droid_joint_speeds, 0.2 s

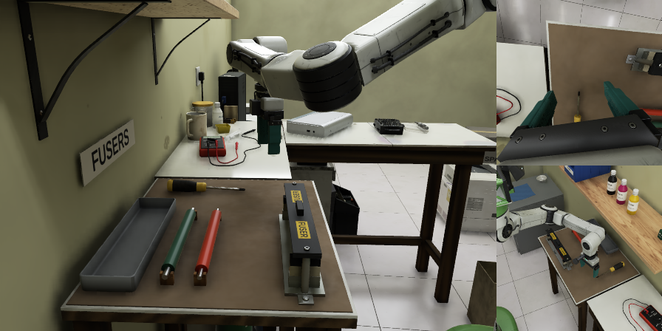R joints -37 64 90 105 -65 -97 -84, 719 -142 129, 0 0 -100, -30 96 0, 90. Torso joints 423. Base. Camera 698 876 398, 7 -95 -31, -100 -7 0

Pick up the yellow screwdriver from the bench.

[0.22, 0.13, -0.09, -0.77, -0.06, 0.23, 0.77, 0.47, 0.004, 0.000, 0.000, 0.00]
